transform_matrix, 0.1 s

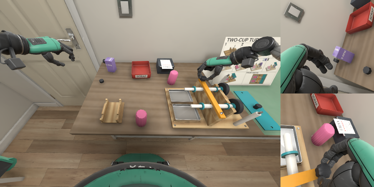R 519 -359 140, -1 -1 -100, 67 74 -1, 24, tips 15 28 124, 24 67 125, 6 67 125, -9 40 60, -21 40 55. L 519 349 242, 41 7 -91, -68 69 -25, 32, tips 15 -23 124, 23 -70 125, 6 -70 125, -10 -40 66, -22 -39 59. Base. Head 0 46. Camera 122 0 494, 62 0 -78, 0 -100 0
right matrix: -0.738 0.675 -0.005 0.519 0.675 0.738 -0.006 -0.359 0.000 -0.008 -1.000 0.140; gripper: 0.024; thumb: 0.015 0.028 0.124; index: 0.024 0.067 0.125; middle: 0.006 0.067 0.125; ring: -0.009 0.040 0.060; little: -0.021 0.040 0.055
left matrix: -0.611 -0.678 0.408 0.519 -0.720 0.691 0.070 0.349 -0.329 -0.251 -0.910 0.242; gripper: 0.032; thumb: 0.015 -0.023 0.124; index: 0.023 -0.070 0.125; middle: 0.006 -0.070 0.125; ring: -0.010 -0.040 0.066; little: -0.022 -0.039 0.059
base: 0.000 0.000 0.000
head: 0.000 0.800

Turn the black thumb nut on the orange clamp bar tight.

right matrix: -0.391 0.920 0.001 0.519 0.920 0.391 -0.005 -0.360 -0.005 -0.001 -1.000 0.140; gripper: 0.009; thumb: 0.016 0.042 0.120; index: 0.023 0.058 0.123; middle: 0.006 0.059 0.122; ring: -0.009 0.040 0.057; little: -0.021 0.041 0.052
left matrix: -0.611 -0.678 0.408 0.520 -0.720 0.691 0.071 0.349 -0.330 -0.250 -0.910 0.242; middle: 0.007 -0.070 0.125; little: -0.021 -0.039 0.059
